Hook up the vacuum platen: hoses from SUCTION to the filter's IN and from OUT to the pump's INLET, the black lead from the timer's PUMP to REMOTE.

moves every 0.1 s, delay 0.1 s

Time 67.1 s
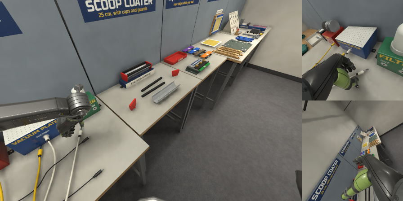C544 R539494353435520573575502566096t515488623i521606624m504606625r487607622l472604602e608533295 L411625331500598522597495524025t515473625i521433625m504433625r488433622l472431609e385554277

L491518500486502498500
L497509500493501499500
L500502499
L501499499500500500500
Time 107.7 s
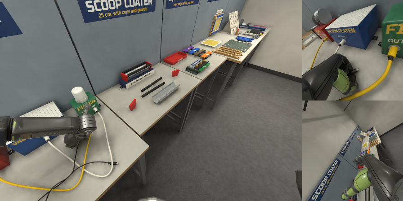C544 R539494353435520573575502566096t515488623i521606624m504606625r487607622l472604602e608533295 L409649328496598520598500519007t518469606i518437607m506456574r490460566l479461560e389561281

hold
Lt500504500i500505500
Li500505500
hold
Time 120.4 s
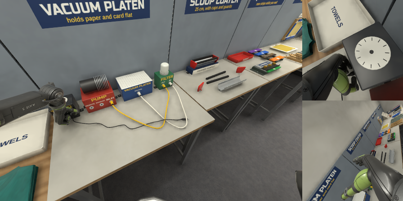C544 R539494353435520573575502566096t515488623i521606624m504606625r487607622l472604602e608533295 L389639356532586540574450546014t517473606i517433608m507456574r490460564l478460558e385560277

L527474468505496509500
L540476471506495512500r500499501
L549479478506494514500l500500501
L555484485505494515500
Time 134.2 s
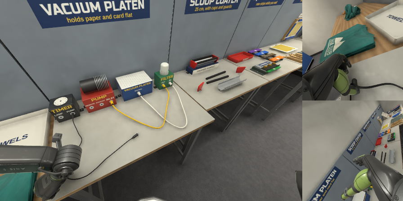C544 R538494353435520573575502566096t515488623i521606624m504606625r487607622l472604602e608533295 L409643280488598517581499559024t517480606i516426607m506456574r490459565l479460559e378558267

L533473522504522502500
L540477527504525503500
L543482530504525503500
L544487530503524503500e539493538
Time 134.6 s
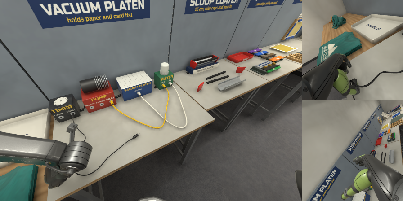C544 R538494353435520573575502566096t515488623i521606624m504606625r487607622l472604602e608533295 L422632290492596525595499532024t517480606i516426607m506456574r490460566l478461559e386554278

L545490530503524502500e545484536
L545493531502524502500e547479532
L545495531500524503500e542485525
L544498531499524503500e538490519
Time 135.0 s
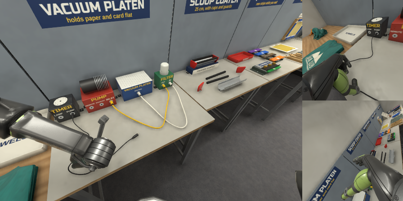C544 R538494353435520573575502566096t515488623i521606624m504606625r487607622l472604602e608533295 L442628304499595531600502496024t517480606i516426607m506456574r490460566l478461559e404548294

L544500531498524502500
L544502532497525501500
L542506531496526501500e519503507
L539510530495527500500e512507505
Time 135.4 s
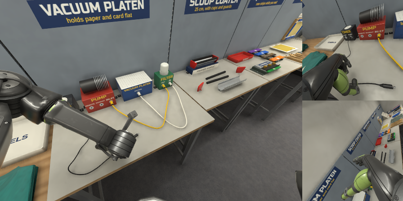C544 R538494353435520573575502566096t515488623i521606624m504606625r487607622l472604602e607533295 L461629318506596526592505461024t517480606i516426607m506456574r490460566l478461559e419545301

L533514525495526499500e506511503
L522516518496520499500e503511502
L512517509497513499500e496517500
L504510503499507499500
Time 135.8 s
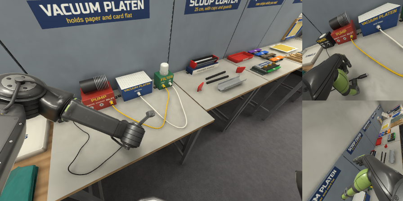C544 R538494353434520573575502566096t515488623i521606624m504606625r487607622l472604602e607533295 L475634328513598517574502433024t517480606i516426607m506456574r490460566l478461559e424549302

hold
hold
L499499499
hold
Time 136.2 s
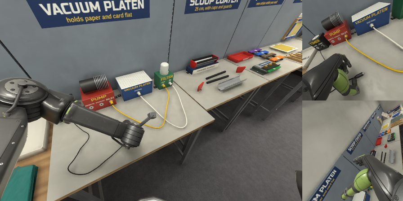C544 R538494353435520573575502566096t515488623i521606624m504606625r487607622l472604602e607533295 L478637329515598514567500426024t517480606i516426607m506456574r490460566l478461559e423551302

hold
hold
L498499499
hold
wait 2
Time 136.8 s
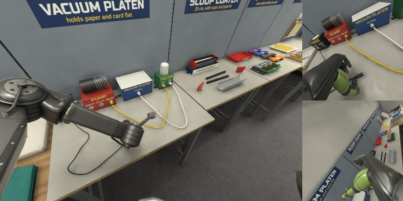C544 R538494353435520573575502566096t515488623i521606624m504606625r487607622l472604602e607533295 L477637329515598514568500426024t517480606i516426607m506456574r490460566l478461559e422551302

L503508501t500496500i500505500
Re500499500 L505517503500500499500e504520501
L504521502e499529499
L501519501t500497500i500504500
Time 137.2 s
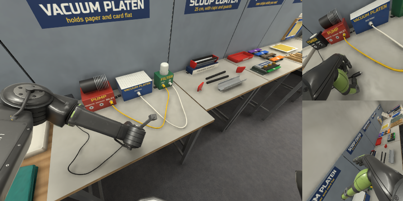C544 R538494353435520573575502566096t515488623i521606624m504606625r487607622l472604602e607533295 L479642330516598514567500426019t517477606i517430607m506456574r490460566l478461559e423556302

L500516499
L500511499t500498500
L499506499t500502500
L499501499t500498499i500504499m500500498r500500499l501499499
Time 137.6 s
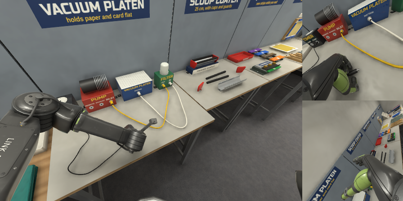C544 R538494353435520573575502566096t515488623i521606624m504606625r487607622l472604602e607533295 L479649331516598514567500426015t517474606i517433607m506456574r490460566l478461559e424563302

Lt501494498i502508497m500500497r500500497l501499497
Lt501490497i502510496m500500497
Lt500497501i500503501m500500502r500500501l500500501
Lt500499502i499502503
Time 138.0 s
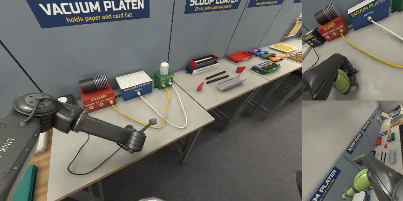C544 R538494353435520573575502566096t515488623i521606624m504606625r487607622l472604602e607533295 L479649330516598514567499426004t518468604i519441604m507456572r490460563l479460557e424563302

Lt500505502i499497503
Lt501493497i502508496m500500499r500500499l500500499
L499500499t502485493i503515491m500500497r500500497l500500497
Lt501486494i502513493l501500497
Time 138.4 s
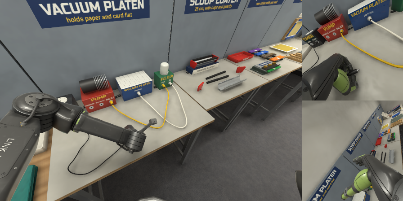C544 R538494353435520573575502566096t515488623i521606624m504606625r487607622l472604602e607533295 L479649330516598514567499426002t518467605i519443606m507456574r490460565l479461559e424563302

Lt501489496i501510495m500500497r500500497
Lt501489495i502512494m500500497r500500497l501499498
Lm500500497l501499498
Lt501487493i503515492m500500497r500500497l500500498
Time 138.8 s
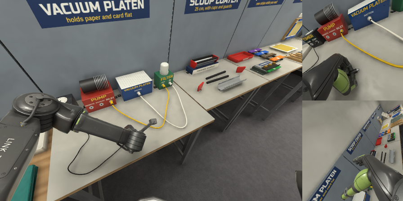C544 R538494353435520573575502566096t515488623i521606624m504606625r487607622l472604602e607533295 L479649331516598514567500426000t518465605i519443606m507456570r490460562l479460556e424563302

Lm500500497l500500498
Lt502485492i504516490m500500497r500499497l500500498
Lt502482490i504518488m500500497l500499498
Lt503480488i505520486m500500497
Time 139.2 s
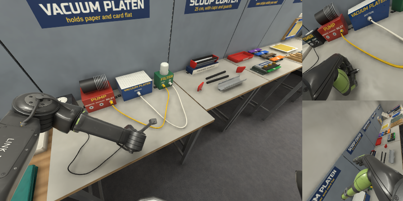C544 R538494353435520573575502566096t515488623i521606624m504606625r487607622l472604602e607533295 L479649331516598514567500426000t518465605i519444607m507456566r490460559l479460553e424563302

Lt503477485i505522483r500499498l500499499
Lt503476484i505523482m500499498l500499499
Lr499499499
Lr499498499
